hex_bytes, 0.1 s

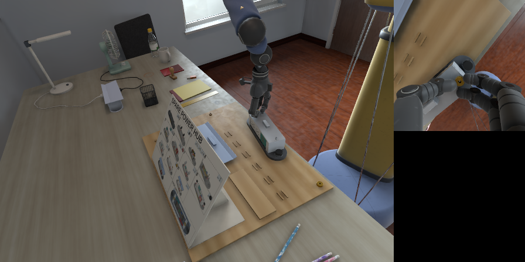R 188 624 812, 1 100 2, 55 -3 83, 5, tips 0 -17 159, 15 16 161, -15 5 158. Camera 707, -9 65 76, 99 13 0

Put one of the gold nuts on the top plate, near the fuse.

80A7F18007FC7F2A68FFF800800800800800800800800800
